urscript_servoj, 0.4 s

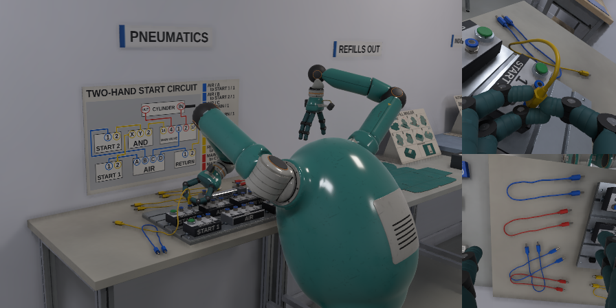R joints 66 128 -12 115 133 -102 -58, 320 -376 1110, 0 0 -100, 0 100 0, 126, tips 0 -75 146, 12 74 147, -12 74 147. L joints 142 24 -124 93 -72 106 102, 470 163 925, 5 87 -49, 91 16 38, 0, tips 0 9 129, 12 -13 132, -12 5 128. Torso joints 393. Base. Camera -709 1297 1489, 64 -73 -24, -75 -66 2
servoj([1.1604, 2.2319, -0.2171, 2.0115, 2.3201, -1.7865, -1.0147]) # right
rq_move(0) # right
set_thumb([0.000, -0.075, 0.146]) # right
set_index([0.012, 0.074, 0.147]) # right
set_middle([-0.012, 0.074, 0.147]) # right
servoj([2.4792, 0.4223, -2.1567, 1.6207, -1.2648, 1.8487, 1.7795]) # left
rq_move(255) # left
set_thumb([0.000, 0.009, 0.129]) # left
set_index([0.012, -0.013, 0.132]) # left
set_middle([-0.012, 0.005, 0.128]) # left
set_torso([0.393])
set_base([0.000, 0.000, 0.0000])

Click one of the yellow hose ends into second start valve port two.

servoj([1.1505, 2.2284, -0.2058, 2.0075, 2.3189, -1.7888, -1.0125]) # right
servoj([2.4511, 0.4077, -2.1646, 1.6073, -1.2763, 1.8309, 1.7892]) # left
set_thumb([0.000, -0.010, 0.114]) # left
set_index([0.012, 0.007, 0.120]) # left
set_middle([-0.012, 0.014, 0.120]) # left
